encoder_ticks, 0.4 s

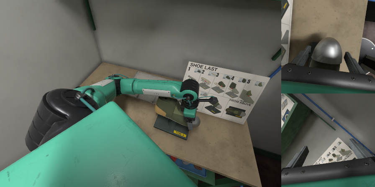R joints 12 31 -3 130 -146 38 48, 607 -243 381, 91 40 7, 34 -67 -66, 110. L joints 44 38 -57 117 -121 86 -2, 510 101 131, 14 -31 -94, -92 -40 -1, 90. Torso joints 724. Base. Head 47 49. Camera 107 57 692, 44 48 -76, 73 -68 0
2179,2395,2012,3523,392,2483,2591,110,2552,2477,1401,3378,672,3022,2023,90,724,0,0,2048,2586,2606

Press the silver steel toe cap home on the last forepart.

2179,2395,2012,3523,392,2483,2591,110,2570,2475,1410,3388,690,3043,2034,90,725,0,0,2048,2586,2606
